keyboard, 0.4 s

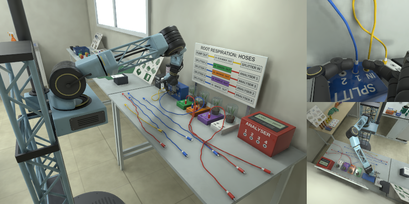R 122 607 1467, -16 94 31, -53 -35 77, 18, tips 0 -22 158, 30 119 162, 0 20 160, -30 124 158. Base. Camera 659, 0 43 90, 100 0 0

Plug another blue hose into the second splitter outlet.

> a34 r42 s12 k1 q8 l3 index 0 2 -2
